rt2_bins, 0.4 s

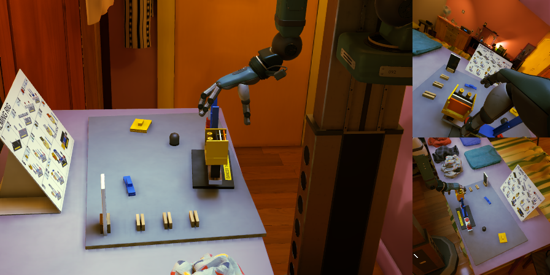R 98 -427 233, 17 -19 -97, -18 -97 16, 96, tips 15 -12 123, 24 105 125, 6 106 125. Base. Camera 1462 -638 885, -88 11 -46, 10 99 4

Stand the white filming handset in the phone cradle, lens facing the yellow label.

0 128 128 128 128 128 128 0 128 128 128 128 128 128 128 128 128 129 128 128
